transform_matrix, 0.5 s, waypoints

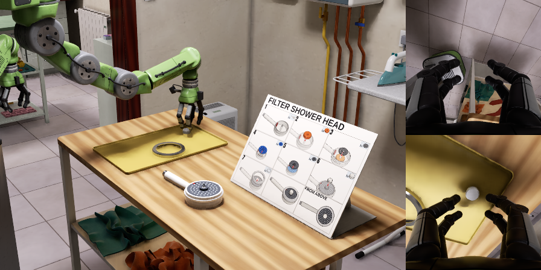R 606 -432 46, 0 1 -100, 100 -7 0, 46, tips 18 -31 147, 18 31 147, -18 31 147, -18 -31 147. L 454 293 61, 0 0 -100, 97 -26 0, 50, tips 18 33 147, 18 -33 147, -18 -33 147, -18 33 147. Base. Camera -1180 -1292 806, 84 38 -38, 41 -91 0
right matrix: 0.072 0.997 -0.001 0.606 0.997 -0.072 0.005 -0.432 0.005 -0.002 -1.000 0.046; gripper: 0.046; thumb: 0.018 -0.031 0.147; index: 0.018 0.031 0.147; middle: -0.018 0.031 0.147; ring: -0.018 -0.031 0.147
left matrix: 0.261 0.965 -0.001 0.454 0.965 -0.261 -0.001 0.293 -0.001 -0.001 -1.000 0.061; gripper: 0.050; thumb: 0.018 0.033 0.147; index: 0.018 -0.033 0.147; middle: -0.018 -0.033 0.147; ring: -0.018 0.033 0.147
base: 0.000 0.000 0.000

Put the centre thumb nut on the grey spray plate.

right matrix: 0.072 0.997 -0.001 0.605 0.997 -0.072 0.005 -0.434 0.005 -0.001 -1.000 0.028; gripper: 0.040; thumb: 0.018 -0.027 0.146; index: 0.018 0.025 0.146; middle: -0.018 0.025 0.146; ring: -0.018 -0.026 0.146
left matrix: 0.261 0.965 -0.003 0.454 0.965 -0.261 0.000 0.293 -0.001 -0.003 -1.000 0.062
